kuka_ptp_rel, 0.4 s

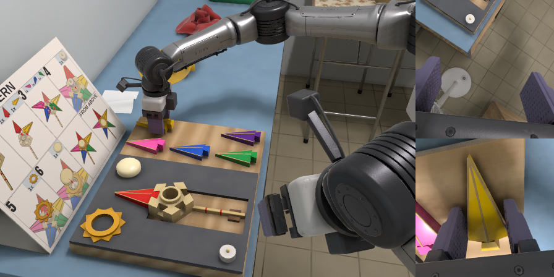R joints 79 33 -90 65 -96 82 43, 651 -264 50, 0 0 -100, -18 -98 0, 44. L joints 80 75 -49 123 -60 85 -22, 390 291 349, 14 -56 -82, -97 -25 0, 94. Torso joints 297. Base. Camera 500 608 713, 2 -77 -63, -100 -3 0

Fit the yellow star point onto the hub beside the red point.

R: PTP_REL {A1 3.15, A2 -0.51, A3 0.90, A4 4.03, A5 0.61, A6 4.15, A7 12.31}
R: GRIP(34.3)
L: PTP_REL {A1 0.02, A2 0.11, A3 0.03, A4 -0.03, A5 0.08, A6 0.10, A7 -0.09}
